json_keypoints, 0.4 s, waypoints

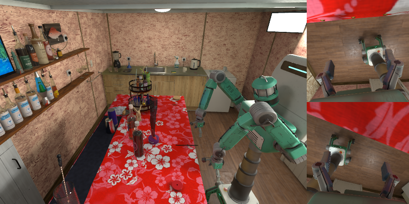R 401 -252 989, 0 0 -100, 0 -100 0, 116. L 432 194 990, 0 0 -100, 0 -100 0, 116. Base. Camera 894 923 1951, -6 -88 -47, -100 7 -1
{"right": {"points": [401.1, -252.1, 1109.5, 400.9, -184.0, 989.6, 401.0, -320.0, 989.4]}, "left": {"points": [431.9, 194.2, 1109.6, 431.7, 126.3, 989.6, 431.7, 262.3, 989.7]}, "base": [0.0, 0.0, 0.000]}

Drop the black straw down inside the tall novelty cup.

{"right": {"points": [399.8, -251.8, 1129.0, 399.4, -203.5, 1009.1, 399.4, -299.5, 1008.9]}, "left": {"points": [433.4, 193.7, 1127.9, 434.1, 137.8, 1007.9, 434.1, 249.8, 1008.0]}}
